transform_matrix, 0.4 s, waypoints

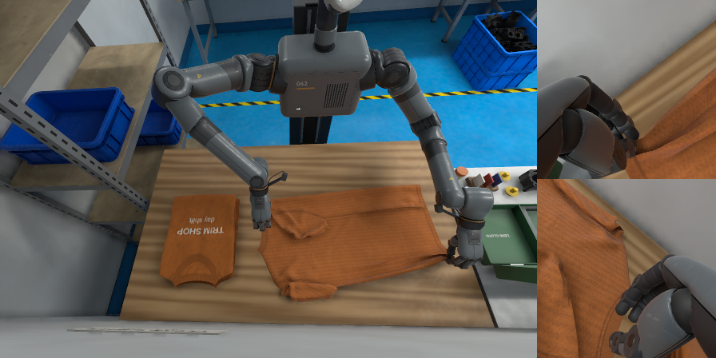R 476 -202 78, -1 1 -100, 100 -2 -1, 20, tips 17 29 123, 25 64 125, 6 67 124, -14 65 121. L 609 422 67, 16 -1 -99, -99 -1 -16, 0, tips 18 -45 120, 24 -58 125, 6 -57 124, -13 -51 121. Base. Camera 782 -119 957, -48 -8 -87, -2 100 -8
right matrix: 0.017 1.000 -0.009 0.476 1.000 -0.017 0.006 -0.202 0.006 -0.009 -1.000 0.078; gripper: 0.020; thumb: 0.017 0.029 0.123; index: 0.025 0.064 0.125; middle: 0.006 0.067 0.124; ring: -0.014 0.065 0.121
left matrix: 0.004 -0.987 0.162 0.609 -1.000 -0.006 -0.012 0.422 0.013 -0.162 -0.987 0.067; gripper: 0.000; thumb: 0.018 -0.045 0.120; index: 0.024 -0.058 0.125; middle: 0.006 -0.057 0.124; ring: -0.013 -0.051 0.121
base: 0.000 0.000 0.000

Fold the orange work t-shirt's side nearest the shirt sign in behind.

right matrix: -0.008 1.000 -0.010 0.429 1.000 0.008 0.002 -0.218 0.002 -0.010 -1.000 0.056; gripper: 0.011; thumb: 0.017 0.034 0.122; index: 0.025 0.061 0.124; middle: 0.006 0.062 0.124; ring: -0.014 0.062 0.121
left matrix: 0.004 -0.987 0.163 0.609 -1.000 -0.006 -0.011 0.422 0.012 -0.163 -0.987 0.067; thumb: 0.022 -0.074 0.103; index: 0.023 -0.033 0.113; middle: 0.006 -0.045 0.118
